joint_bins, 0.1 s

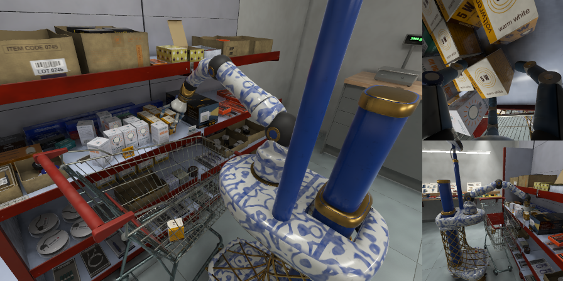R joints 3 61 -16 62 49 51 108, 733 -32 873, 32 34 -89, -76 -46 -45, 93, tips 0 -58 146, 45 26 146, -46 27 147. Torso joints 543. Base. Camera -211 607 1413, 60 -62 -50, -70 -71 5

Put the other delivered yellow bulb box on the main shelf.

128 124 131 135 131 120 121 167 128 128 128 128 128 128 128 128 128 128 128 128 128
